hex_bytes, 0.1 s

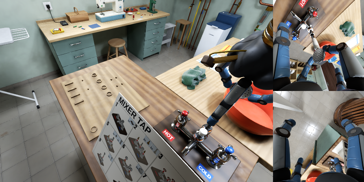R 298 246 -368, 0 100 0, -41 0 91, 195, tips 0 -110 179, 109 0 179, 0 109 179, -109 0 179. L 309 248 259, 31 92 24, -62 1 78, 46, tips 0 33 178, 129 0 171, 0 -33 178, -115 0 177. Base. Camera 569, 3 71 70, 100 -4 0

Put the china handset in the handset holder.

8008008008008008000008008008008008008008008008008008008008097FC8217F9810807D758008008008008008007FC8077F3800800800800800800
